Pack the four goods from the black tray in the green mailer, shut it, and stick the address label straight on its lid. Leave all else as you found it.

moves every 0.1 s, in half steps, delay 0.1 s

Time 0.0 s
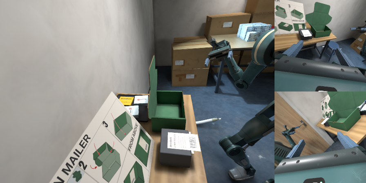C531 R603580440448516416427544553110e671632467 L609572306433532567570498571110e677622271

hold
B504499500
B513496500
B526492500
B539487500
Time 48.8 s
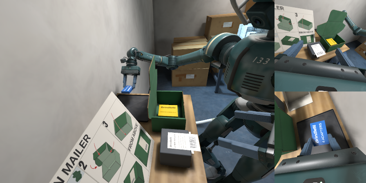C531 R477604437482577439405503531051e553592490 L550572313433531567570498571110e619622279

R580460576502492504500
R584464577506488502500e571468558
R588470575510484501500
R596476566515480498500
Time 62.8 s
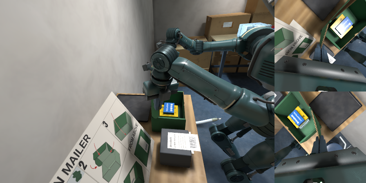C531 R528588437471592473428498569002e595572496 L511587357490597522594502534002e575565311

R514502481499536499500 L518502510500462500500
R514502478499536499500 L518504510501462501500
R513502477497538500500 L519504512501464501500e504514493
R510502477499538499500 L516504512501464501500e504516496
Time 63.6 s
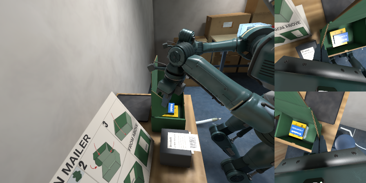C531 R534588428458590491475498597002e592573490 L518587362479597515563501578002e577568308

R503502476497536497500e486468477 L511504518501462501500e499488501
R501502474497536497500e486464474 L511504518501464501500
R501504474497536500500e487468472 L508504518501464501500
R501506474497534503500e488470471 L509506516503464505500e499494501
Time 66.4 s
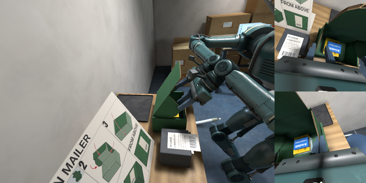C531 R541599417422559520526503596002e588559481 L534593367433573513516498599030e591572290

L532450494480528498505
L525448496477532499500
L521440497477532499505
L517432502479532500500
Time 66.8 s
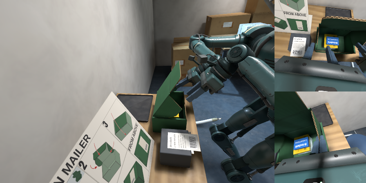C531 R541599417422559520526503596002e588560481 L542582366437576516534509594039e592566288

L513428506479532500503
L508430509477532499500
L502434515477532499504
L494440522479532500500
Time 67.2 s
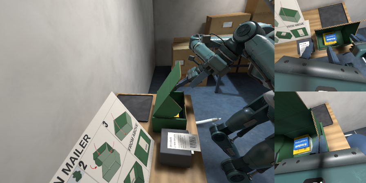C531 R541599417422559520526503596002e588560481 L545567367441579518555523580047e588558292

L490446526479532500503e477460535
L485454529477532499500e484446534
L482462532477532501503e485450535
L478470534477532501500e481462542
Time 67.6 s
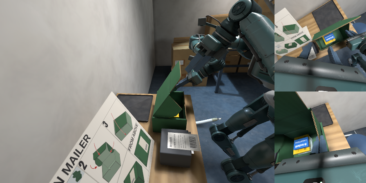C531 R541599417422559520526503596002e588560481 L543556372446582518572533561054e584549299

R500504500497500497500 L477480535479530500500e483470541
L472484537479530500500e484470542
L471490539479532500503
L468496542477532499500
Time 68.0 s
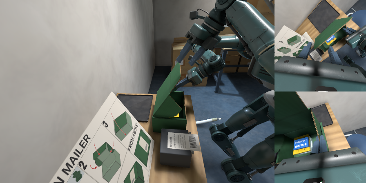C531 R541599417422559520527503596002e588560481 L538550379451585517583541537057e580542307

L467500540479532500500
L466504542479532500500
L466508542479532500500
L466516542477532501500
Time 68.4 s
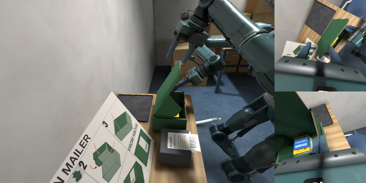C531 R541599417422559520527503596002e588559481 L532550388455588514589544510060e576539318

L468520539479532500500
L485526526483526501500
L506532514489516501500
L527538500494508500500
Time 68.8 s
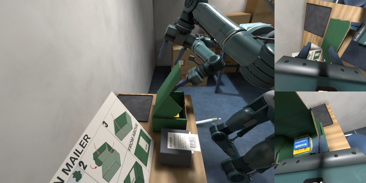C531 R541599417422559520527503596002e588559481 L526554395459590510589543484060e573538327

L536540492
L539542489
L538546491
L531554492
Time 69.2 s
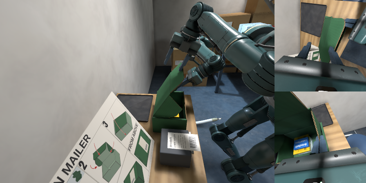C531 R541599417422559520527503596002e588560481 L532562395458590509588543480060e573542323

L522560493
L511564496
L501562499
L494554500
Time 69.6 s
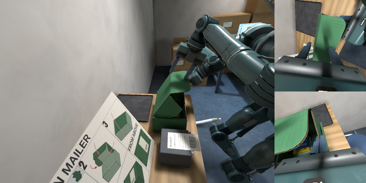C531 R542599417422559520526503596002e588560481 L537573393458590509588543480060e573547319

L492540501
L497516500
L501496499
L507474498
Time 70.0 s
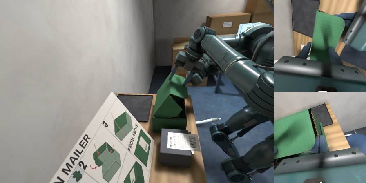C531 R542599417422559520526503596002e588560481 L537580394459591509588542480060e573551318

L510462498
L508466497
R500502500499500499516 L504476498
L501490499
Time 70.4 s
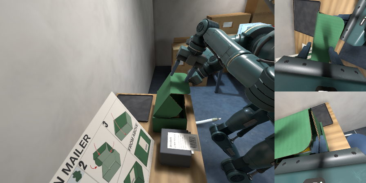C531 R541599417422559519526503596002e588560481 L538574393459591509588542480060e573548318

R499502499 L500496500
R499500499499500499500
R501498499499500499503
R511492496e500482497
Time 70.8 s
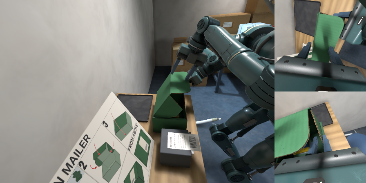C531 R541600417422560519527503596018e588560481 L539572393459591509588542480060e573547318

R525482496500500500507e500462494
R547470496500498497500e504440498
R561464503495498493524e511442512
R560472535489496485500e527466556
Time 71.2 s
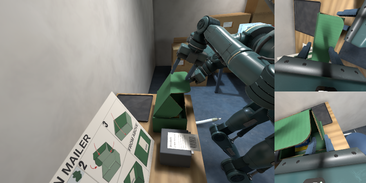C531 R546596416423561519526504596028e588553481 L539572393459591509588542480060e573547318

R545484567482494478535
R506502583479494476500
R467516580479494473532
R436530563480492474500
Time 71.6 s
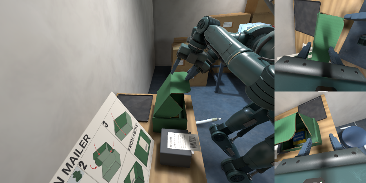C531 R555592428431572508524511597064e596550498 L539572393459591509588542480060e574547318

R422538546480492477517
R418546529480494477500
R423548517482494478500
R442540505485496484500
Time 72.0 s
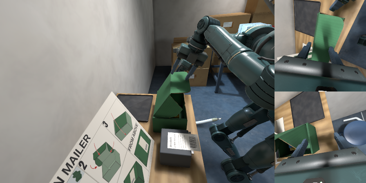C531 R540600438446584494522521595090e603557508 L539572393459591509588542480060e573547318

R464530498491496489500
R484516497496498496500
hold
hold
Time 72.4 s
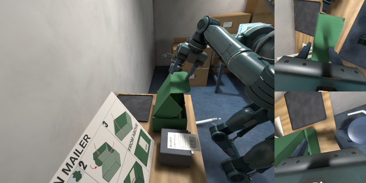C531 R531607439454588486521526594090e601562507 L539572393459591509588542480060e573547318

R500500500500500500500
R500500500
R500500497 L500500500500500500505
R499506492 L499500501
R498514485e491498489 L496498502500500500512
R496522483 L493498502
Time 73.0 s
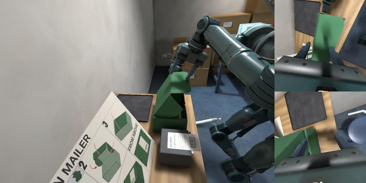C531 R531607438454587486521526594090e601562506 L538572393459591509588542480065e573547319

R496522489500498500500 L493498502500500500508
R500524497 L493498502
R500524500 L493496502500500500505
R500520503 L493496502
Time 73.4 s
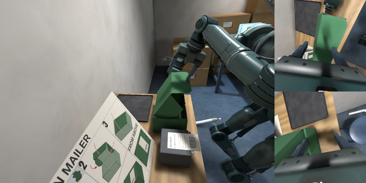C531 R531612436454588486521526594090e600563505 L537572393459591509588542480080e573547319

R502524504 L493498502
R502524504
hold
hold
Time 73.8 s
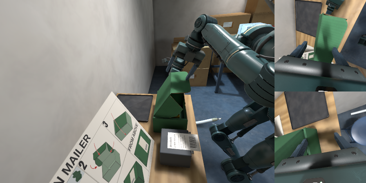C531 R531612435452586484520529594090e601564506 L536571394459591509588542480085e573547320

L497516500
L496530499
L494544500
L492548501500498500497
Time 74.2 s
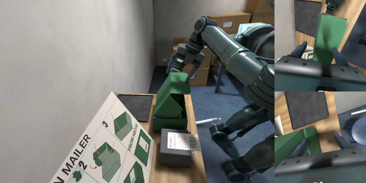C531 R531612435452586483520529594090e601564506 L536573394459591509588542480085e573548319

L489548501
L487546502500500500497
L487544502
L489540501500500500493
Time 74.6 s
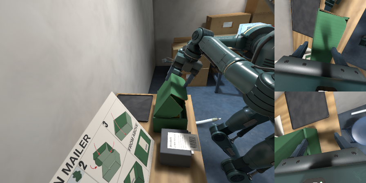C531 R531612435452586483520529593090e601564506 L535583394459591509589542481079e573553318

L492536501
L496534502500500500493
L499532501
L500530500501500501495
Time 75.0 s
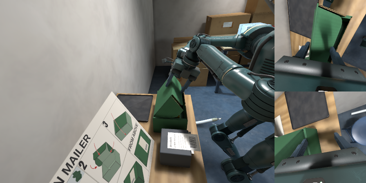C531 R531612435452586483520529593090e601564506 L534590394459591509589542481066e572556318

L499532499500500500500
L500534497
L501534499
L504534498
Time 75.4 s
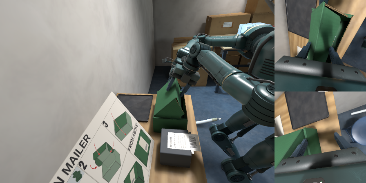C531 R531612435452586483520529593090e601564506 L534595394458590509588543481061e573559317

L507534498
L510532498
L511532496
L511528496
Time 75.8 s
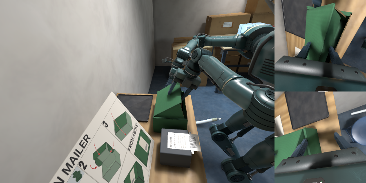C531 R531612435452586483520529594090e601564506 L536600394458590509588543481062e573561316

L507520498
hold
hold
hold
